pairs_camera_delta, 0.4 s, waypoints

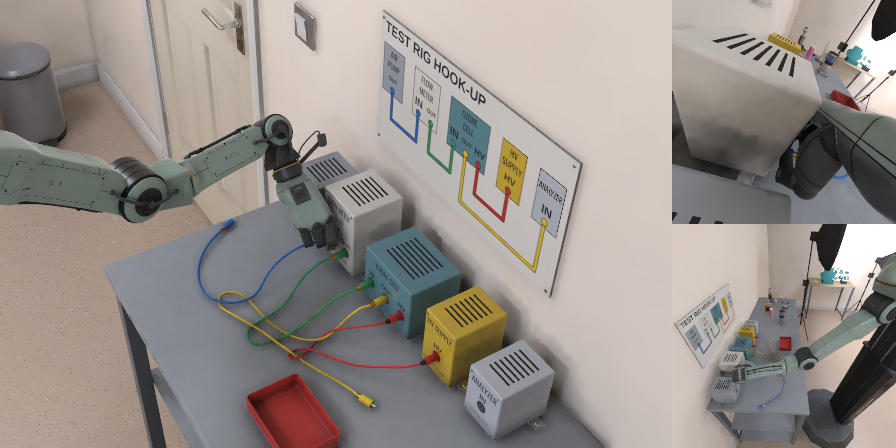R -23 40 1944, 21 71 67, 36 58 -73, 0, tips 19 43 127, 24 69 130, 8 54 76, -14 51 68. Base. Camera 1366, 1 -74 -67

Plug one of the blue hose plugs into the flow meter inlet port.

position x=-3 y=+2 z=-1 rotation rx=-0.1 ry=-0.4 rz=-0.1 thumb thumb_x=+7 thumb_y=+20 thumb_z=-12 index index_x=+5 index_y=-21 index_z=-13 middle middle_x=+0 middle_y=+0 middle_z=+0 ring ring_x=+0 ring_y=+0 ring_z=+0 | base forward=+1 left=+0 turn_left=+0.0
